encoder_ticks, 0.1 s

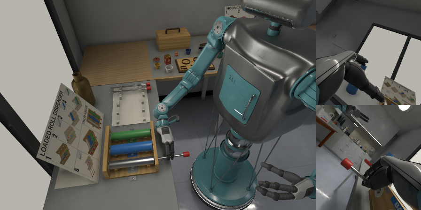R joints 23 13 -34 78 89 -48 -78, 446 28 830, 14 56 -82, 20 79 57, 4, tips 15 36 125, 22 55 126, 4 56 125. L joints -58 21 33 131 -9 37 116, 268 320 1063, 61 -79 -7, -73 -53 -43, 96, tips 15 12 123, 21 -106 124, 4 -106 125. Torso joints 350. Base. Camera 650 472 1660, -24 -66 -71, -93 37 -4
2308,2195,1667,2941,3058,1498,1163,4,15,36,125,22,55,126,4,56,125,1388,2282,2424,3536,1941,2468,3363,96,15,12,123,21,-106,124,4,-106,125,350,0,0,2048

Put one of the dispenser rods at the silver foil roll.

2359,2178,1683,2860,3086,1470,1125,0,16,52,120,20,46,122,4,50,123,1387,2281,2425,3536,1941,2469,3363,96,15,12,123,21,-106,124,4,-106,125,350,0,0,2048
